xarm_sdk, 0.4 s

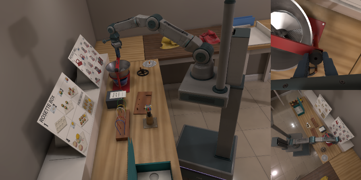R 738 -41 206, -1 -1 -100, 75 -66 0, 28. Base. Camera -164 1330 995, 41 -71 -58, -90 -42 -13
arm.set_servo_cartesian([738.5, -41.4, 205.7, -180.0, 0.4, 49.0])
arm.set_gripper_position(216)
base.move(0.0, 0.0, 0.0)

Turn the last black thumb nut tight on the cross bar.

arm.set_servo_cartesian([738.3, -40.0, 205.5, -180.6, 0.2, 17.7])
arm.set_gripper_position(0)
